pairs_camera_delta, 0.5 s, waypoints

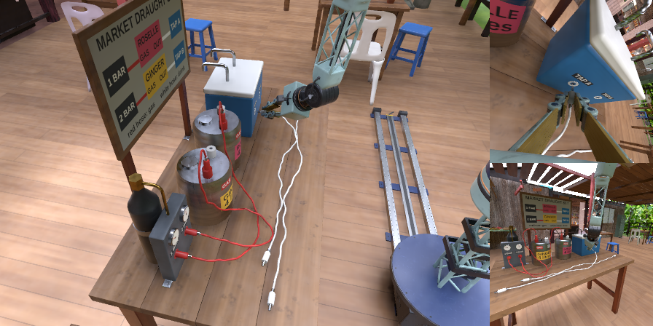R 97 -223 1341, -47 4 88, 14 -98 12, 15. Camera 851, 1 -73 -68

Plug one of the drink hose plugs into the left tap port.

position x=-15 y=-2 z=+2 rotation rx=-0.1 ry=-0.3 rz=+0.0 grip=-15
